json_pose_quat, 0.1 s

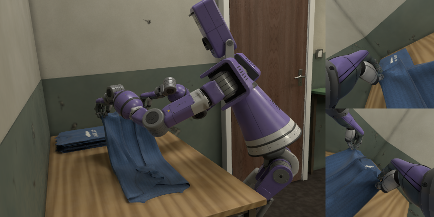R 556 -19 1022, 39 -5 -92, 91 -14 39, 0, tips 18 42 123, 21 58 126, 4 55 125, -13 50 121. L 710 133 1025, 34 -16 -93, -83 42 -37, 0, tips 16 -43 122, 20 -58 125, 4 -57 125, -13 -53 122. Base. Camera -171 1351 1361, 40 -89 -21, -92 -39 -7
{"right": {"position": [0.556, -0.019, 1.022], "rotation": [0.148, 0.741, 0.641, 0.135], "gripper": 0.000, "thumb": [0.018, 0.042, 0.123], "index": [0.021, 0.058, 0.126], "middle": [0.004, 0.055, 0.125], "ring": [-0.013, 0.050, 0.121]}, "left": {"position": [0.710, 0.133, 1.025], "rotation": [0.105, -0.513, 0.837, -0.159], "gripper": 0.000, "thumb": [0.016, -0.043, 0.122], "index": [0.020, -0.058, 0.125], "middle": [0.004, -0.057, 0.125], "ring": [-0.013, -0.053, 0.122]}, "base": [0.000, 0.000, 0.000]}

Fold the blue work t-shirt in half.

{"right": {"position": [0.559, -0.023, 1.036], "rotation": [0.160, 0.730, 0.648, 0.146], "thumb": [0.018, 0.059, 0.116], "index": [0.020, 0.043, 0.120], "middle": [0.005, 0.050, 0.122], "ring": [-0.013, 0.051, 0.121]}, "left": {"position": [0.714, 0.131, 1.040], "rotation": [0.113, -0.518, 0.831, -0.170], "thumb": [0.017, -0.056, 0.116], "index": [0.020, -0.047, 0.121], "middle": [0.004, -0.052, 0.123]}}
